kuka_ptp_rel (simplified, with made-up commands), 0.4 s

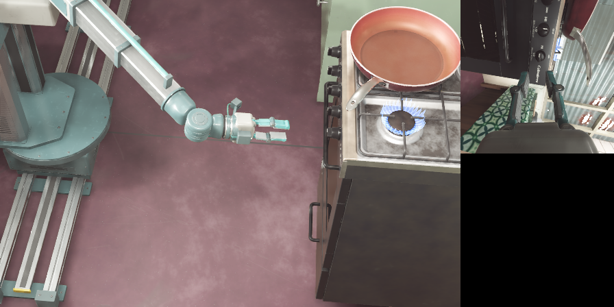R joints 41 78 167 167 89 -48 -16, 855 -481 826, 98 14 -15, 13 15 98, 32. Torso joints 543. Camera 812 -1725 2349, -5 60 -80, 100 9 1

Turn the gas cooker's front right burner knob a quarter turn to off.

PTP_REL {A1 -4.27, A2 -2.13, A3 14.3, A4 14.3, A5 16.13, A6 7.06, A7 -6.92}
